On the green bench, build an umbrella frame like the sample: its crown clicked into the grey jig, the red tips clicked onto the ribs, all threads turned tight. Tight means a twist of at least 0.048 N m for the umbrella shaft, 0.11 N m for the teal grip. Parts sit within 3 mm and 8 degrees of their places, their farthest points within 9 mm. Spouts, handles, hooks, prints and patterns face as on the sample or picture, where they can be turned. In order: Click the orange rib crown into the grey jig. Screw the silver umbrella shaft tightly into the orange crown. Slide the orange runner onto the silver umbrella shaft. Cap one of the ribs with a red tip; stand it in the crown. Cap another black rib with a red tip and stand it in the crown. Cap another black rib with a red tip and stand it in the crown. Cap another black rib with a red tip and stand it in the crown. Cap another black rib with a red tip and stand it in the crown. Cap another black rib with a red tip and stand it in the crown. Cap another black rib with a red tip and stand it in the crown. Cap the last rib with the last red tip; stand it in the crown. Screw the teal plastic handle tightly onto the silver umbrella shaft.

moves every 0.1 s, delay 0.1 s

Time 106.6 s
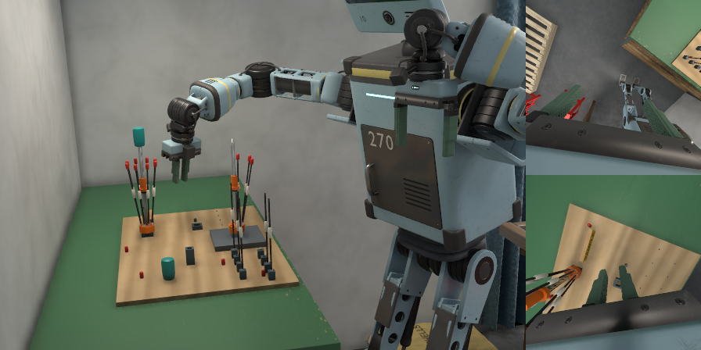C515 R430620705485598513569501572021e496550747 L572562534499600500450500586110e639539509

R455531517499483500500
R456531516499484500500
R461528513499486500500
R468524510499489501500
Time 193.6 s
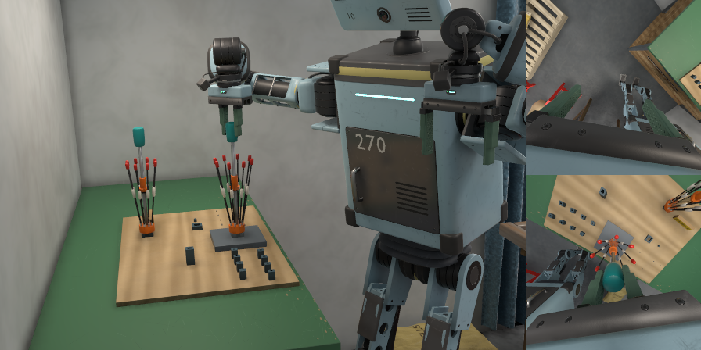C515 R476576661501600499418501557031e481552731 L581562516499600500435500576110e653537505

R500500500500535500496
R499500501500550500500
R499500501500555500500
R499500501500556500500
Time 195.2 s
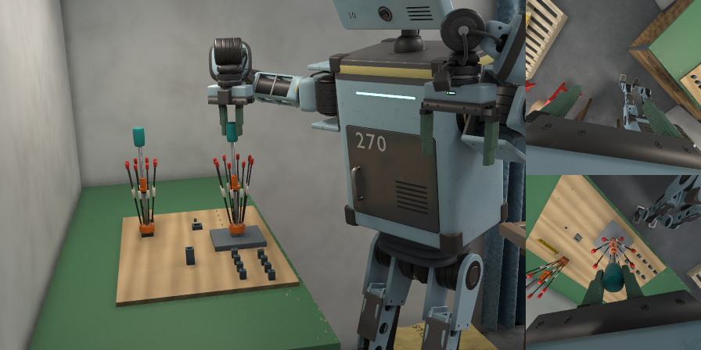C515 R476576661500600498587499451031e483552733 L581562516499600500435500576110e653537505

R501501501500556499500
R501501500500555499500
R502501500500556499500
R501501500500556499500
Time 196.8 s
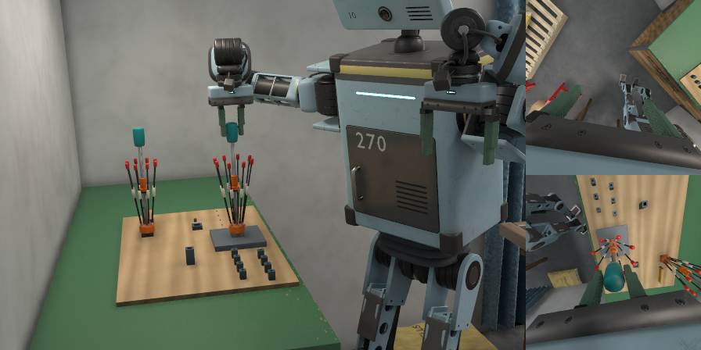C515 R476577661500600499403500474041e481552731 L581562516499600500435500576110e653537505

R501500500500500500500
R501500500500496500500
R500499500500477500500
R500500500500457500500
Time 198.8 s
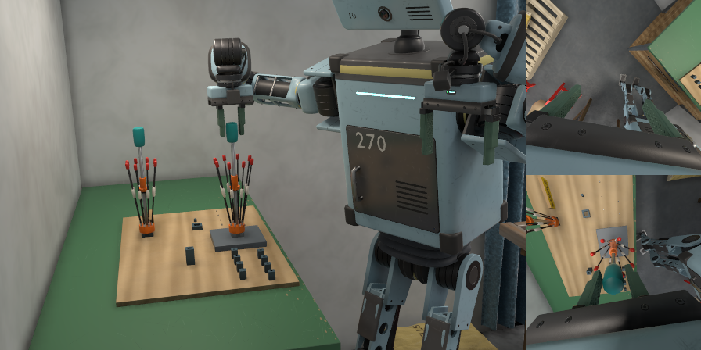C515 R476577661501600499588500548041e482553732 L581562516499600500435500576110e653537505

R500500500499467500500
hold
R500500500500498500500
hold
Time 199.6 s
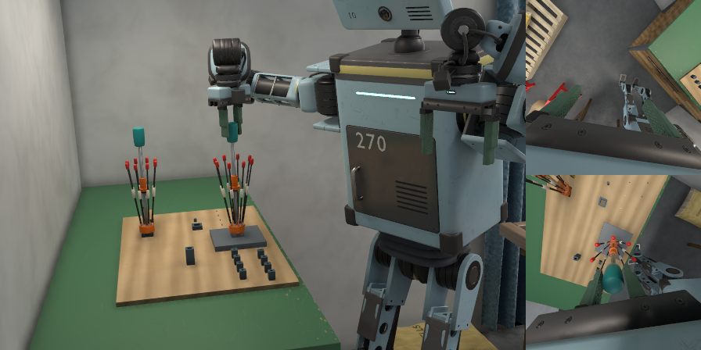C515 R476577661501600498570501571031e482552732 L581562516499600500435500576110e653537505

hold
R500500500500504500500
R500500500500524500497
R501500501500546500497
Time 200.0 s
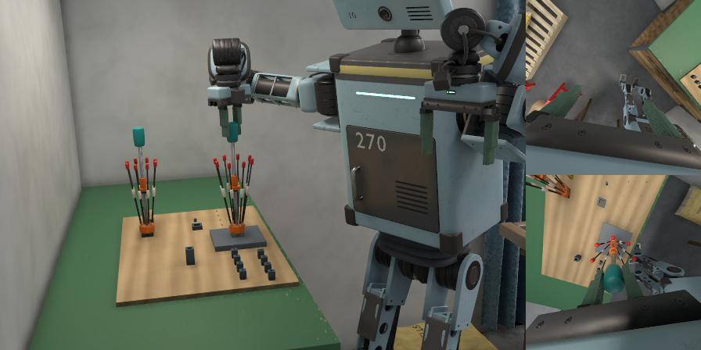C515 R476577661501600498580500560031e482552732 L581562516499600500435500576110e653537505

R501500501500556500497
R501500501500558500497
R501500500500558500497
R501500500500559500497
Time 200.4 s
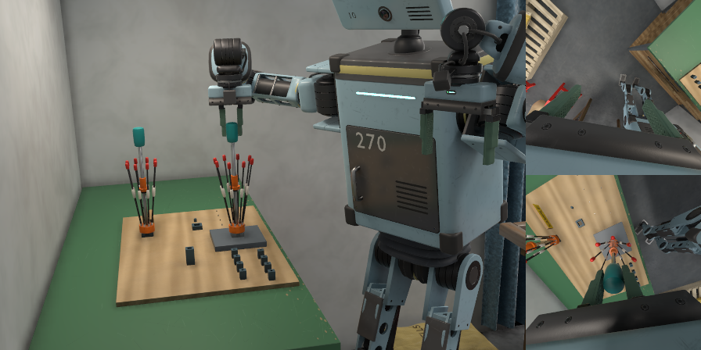C515 R476577661500600498598500479031e483552733 L581562516499600500435500576110e653537505

R501500500500558499497
R501500500500558499500
R501500500500559500500
R500500500500559500500
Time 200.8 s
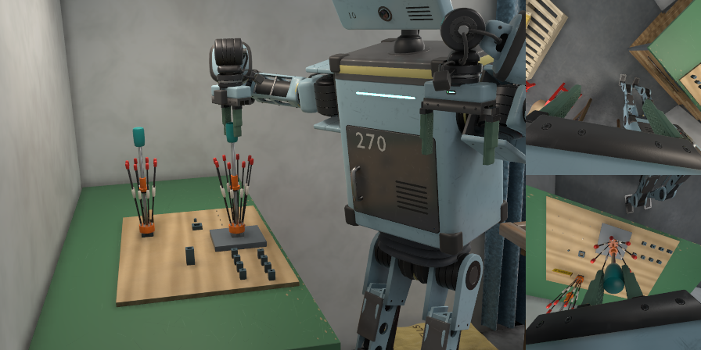C515 R476577661500600498547498412031e482552733 L581562516499600500435500576110e653537505

R500500500500558499500
R500500500500554499500
R500500500501535500500
R500500501501514500505
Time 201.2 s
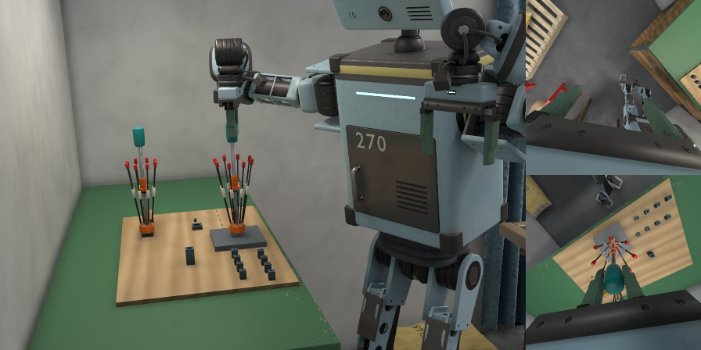C515 R477577661500600499478499403032e482553732 L581562516499600500435500576110e653537505

hold
hold
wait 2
R499500501500501500522
hold
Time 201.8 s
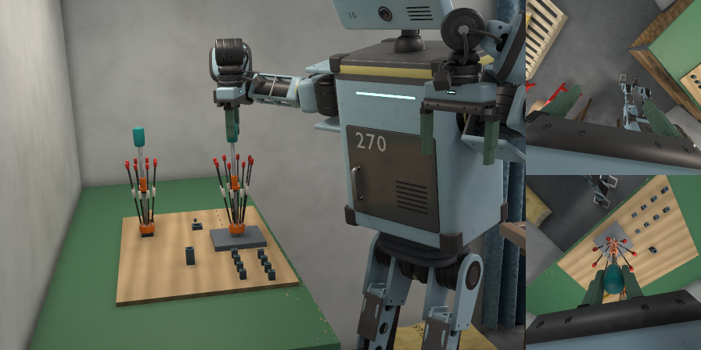C515 R477577661500600499476499403032e482553732 L581562516499600500435500576110e653537505

hold
hold
R500494500
R500484500
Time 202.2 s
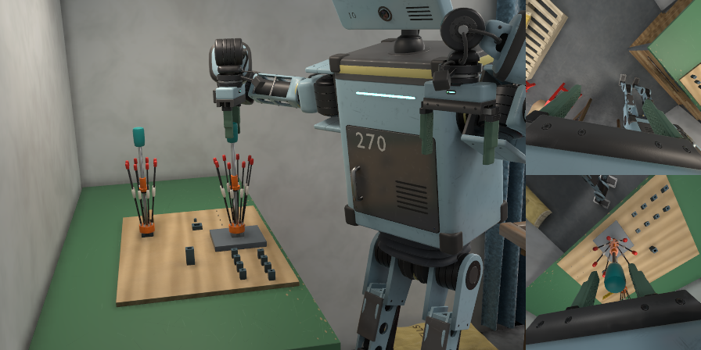C515 R476577661500600499475499403053e482553732 L581562516499600500435500576110e653537505

R501479500e494495492
R503481500e496492494
R507485500e499489498
R517492500
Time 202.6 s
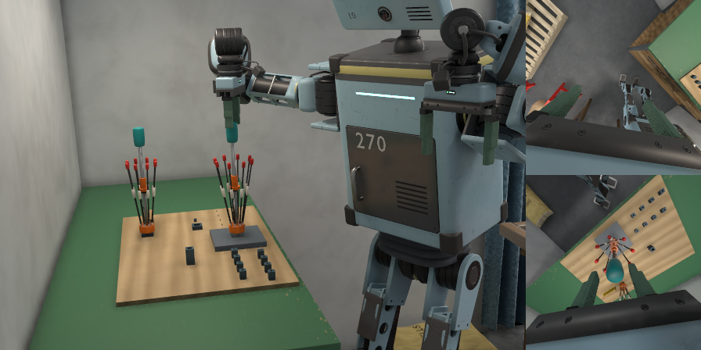C515 R477569661500600499475499403053e480551729 L581562516499600500435500576110e653537505

R526498500
R527502502
R524502503
R521500502
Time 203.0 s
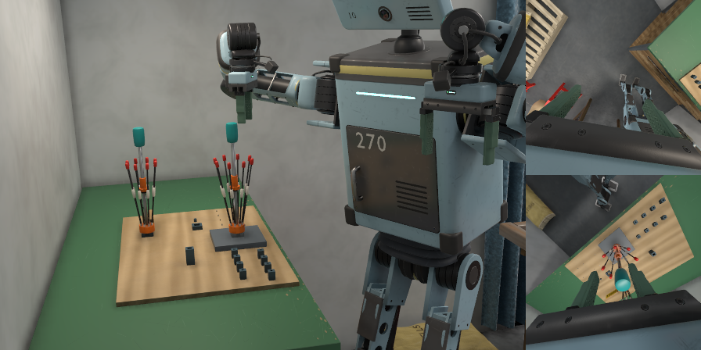C515 R486568661500600499475499403053e480548730 L581562516499600500435500576110e653537505

R517495498
R508486492
R500479487e489485482
R500480489e493482484
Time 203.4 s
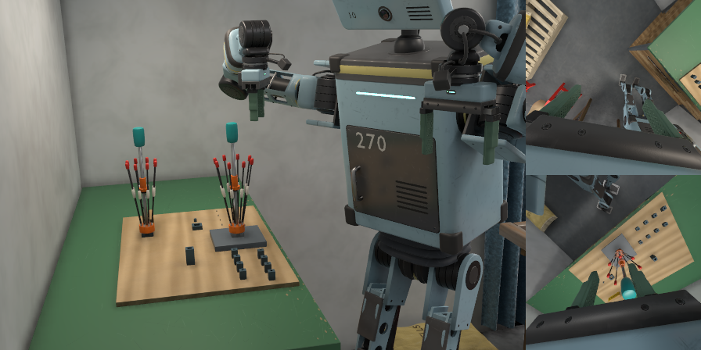C515 R493564660500600499475499403053e477545725 L581562516499600500435500576110e653537505

R503484493e496486490
R503491497e499491495
Re500497499
hold
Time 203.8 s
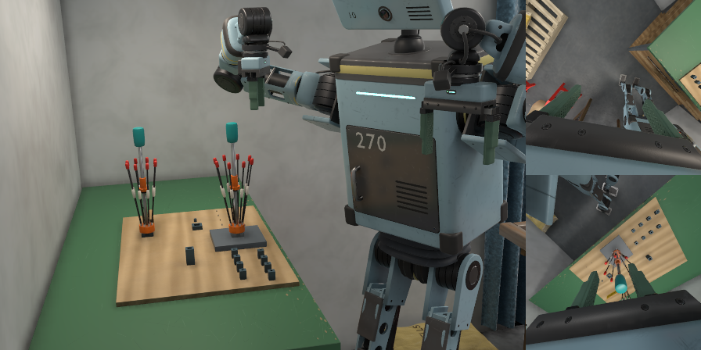C515 R494558657500600499475499403053e476541722 L581562516499600500435500576110e653537505

hold
hold
hold
hold
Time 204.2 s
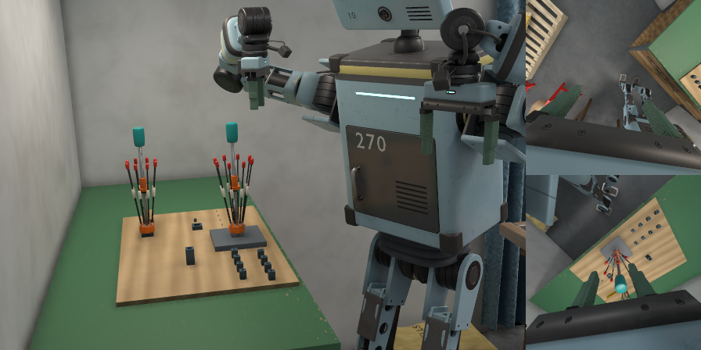C515 R494558657500600499475499403053e476541722 L581562516499600500435500576110e653537505

hold
hold
hold
hold
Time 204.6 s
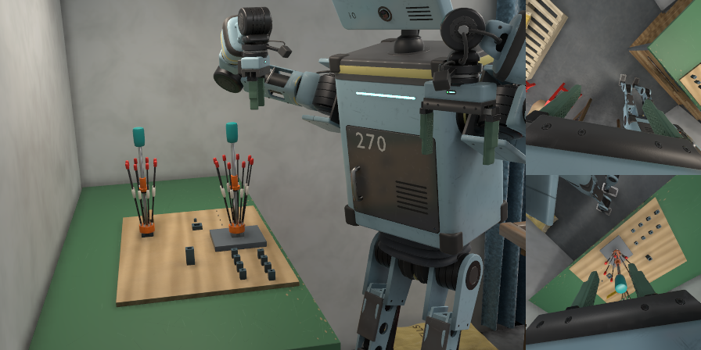C515 R494558657500600499475499403053e476541722 L581562516499600500435500576110e653537505

hold
hold
hold
hold
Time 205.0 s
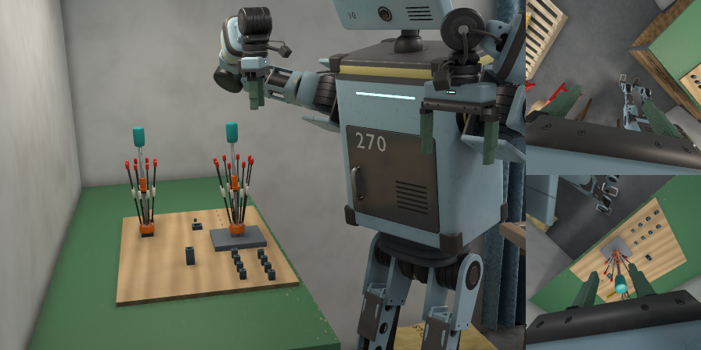C515 R494558657500600499475499403053e476541722 L581562516499600500435500576110e653537505

done
